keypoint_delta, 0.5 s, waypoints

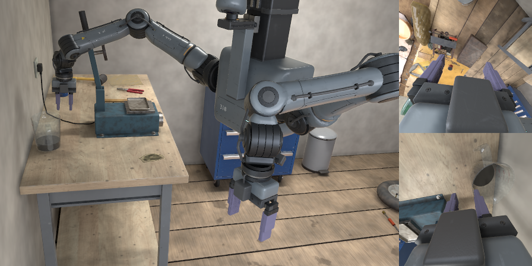R -530 642 1522, -5 100 -1, -96 -6 -26, 39. L 154 540 692, 0 100 0, -59 0 81, 94. Base. Camera 837, 3 43 90, 100 -8 0

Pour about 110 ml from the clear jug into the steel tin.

R480513501497502498497500500 L500500500501500501501500501 B500500500
